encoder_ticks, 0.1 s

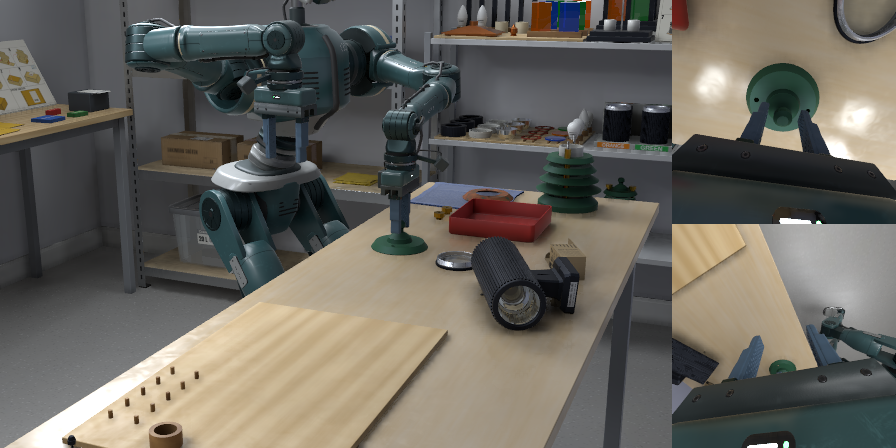R joints 132 67 -124 94 -75 94 103, 443 -409 988, 0 0 -100, -99 -17 0, 61. L joints 85 -10 -99 60 89 -80 -87, 469 -118 800, 1 0 -100, 38 -93 0, 42. Torso joints 314. Base. Camera 1691 -1503 1311, -69 67 -27, 70 71 -1
3544,2806,635,3116,1200,3116,3225,61,3013,1933,921,2731,3064,1136,1056,42,314,0,0,2048

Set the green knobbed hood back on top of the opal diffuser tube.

3544,2806,635,3116,1200,3116,3225,61,3013,1933,921,2731,3064,1136,1056,2,314,0,0,2048
